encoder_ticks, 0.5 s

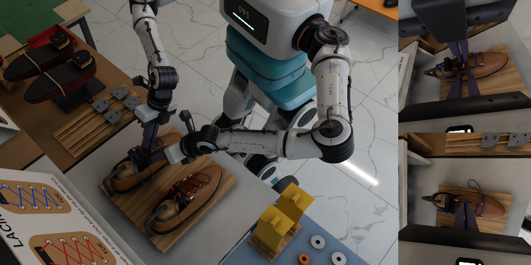R joints 93 1 -98 75 74 -79 157, 555 49 122, 36 -2 -93, -92 -18 -35, 4. L joints 94 49 -112 103 90 -28 -34, 552 102 104, 40 -56 -73, -92 -18 -36, 15. Torso joints 358. Base. Camera 737 679 1071, -29 -49 -82, -82 57 -4
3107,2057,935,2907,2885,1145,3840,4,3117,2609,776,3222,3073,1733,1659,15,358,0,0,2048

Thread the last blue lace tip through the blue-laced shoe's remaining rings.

3087,2071,949,2914,2880,1185,3830,0,3114,2601,776,3217,3068,1735,1666,15,358,0,0,2048
